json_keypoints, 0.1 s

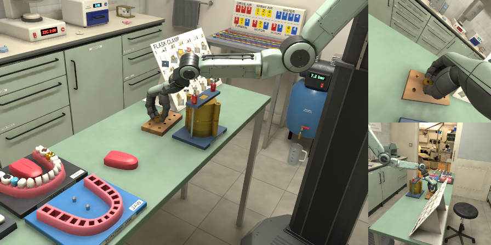R 419 -558 896, -1 0 -100, -1 -100 0, 20, tips 20 37 148, 31 77 149, 8 75 149, -13 50 70. Base. Camera 1207 251 1489, -67 -57 -48, -68 73 6
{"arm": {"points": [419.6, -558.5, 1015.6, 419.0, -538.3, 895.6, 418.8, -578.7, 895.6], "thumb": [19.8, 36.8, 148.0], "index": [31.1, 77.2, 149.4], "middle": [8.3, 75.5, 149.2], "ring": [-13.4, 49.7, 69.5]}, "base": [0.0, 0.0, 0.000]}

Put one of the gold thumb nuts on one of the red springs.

{"arm": {"points": [419.6, -555.7, 1044.4, 419.0, -542.7, 924.4, 418.8, -568.6, 924.4], "thumb": [21.1, 54.9, 142.4], "index": [30.1, 69.7, 147.0], "middle": [7.9, 66.4, 145.4], "ring": [-13.4, 50.3, 68.0]}, "base": [0.1, 0.0, 0.000]}
